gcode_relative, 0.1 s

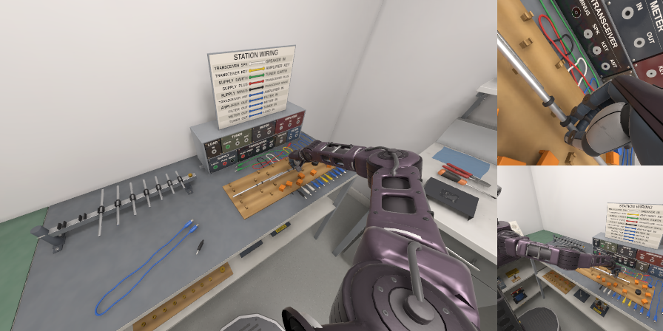R 539 -517 916, 2 -29 -96, 100 8 0, 4, tips 13 30 104, 21 46 106, 5 47 105, -8 35 48, -18 35 44. Base. Head -28 42. Camera 125 -43 1456, 65 -35 -67, -47 -88 0

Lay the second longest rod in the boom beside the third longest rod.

G91 G1 X6.5 Y13.0 Z15.0 A0.0 B0.0 C2.3 S0.0
